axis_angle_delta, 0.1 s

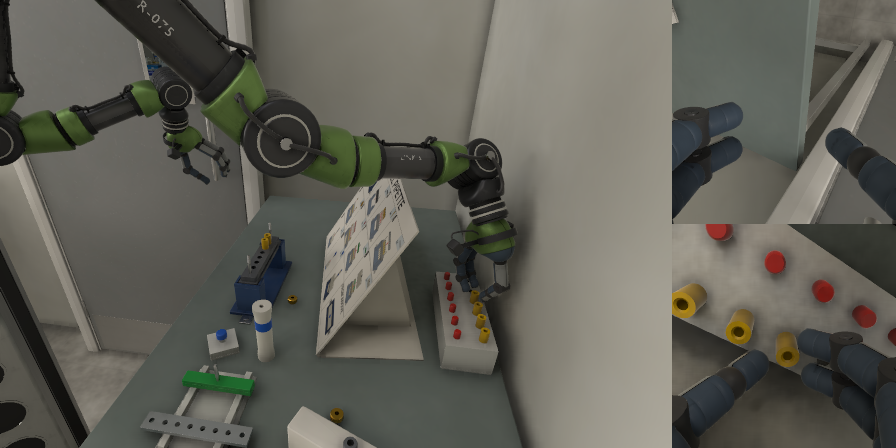R 638 -456 91, 6 3 -100, 16 99 4, 18, tips 0 -18 146, 12 17 147, -12 17 146. L 386 198 166, 50 -19 -85, -56 67 -48, 50, tips 0 34 146, 12 -33 147, -12 -33 147. Base. Camera 74 -750 533, 53 70 -47, 80 -60 2

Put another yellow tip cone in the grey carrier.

right position: 0.0 0.0 -1.2; rotation: -0.43 -0.90 0.05 0.1; gripper: 1.8; thumb: 0.0 0.0 0.0; index: 0.0 0.0 0.0; middle: 0.0 0.0 0.0
left position: 0.0 0.0 0.0; gripper: 5.0; thumb: 0.0 0.0 0.0; index: 0.0 0.0 0.0; middle: 0.0 0.0 0.0
base: 0.0 0.0 0.0
